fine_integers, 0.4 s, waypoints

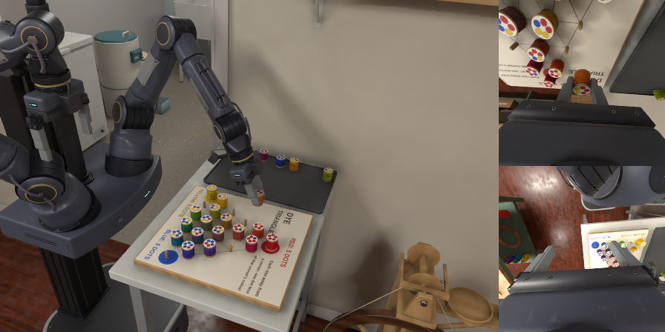R 220 -240 371, 0 0 -100, 0 100 0, 110. L 554 62 108, 39 -1 -92, 2 100 0, 32. Base. Camera 813 -786 791, -27 79 -55, 94 35 4
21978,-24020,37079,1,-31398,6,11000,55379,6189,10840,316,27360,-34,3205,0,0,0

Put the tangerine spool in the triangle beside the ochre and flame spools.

21958,-24008,37044,1,-31408,2,11000,53295,2519,9093,497,27427,-139,2425,40,-57,-5
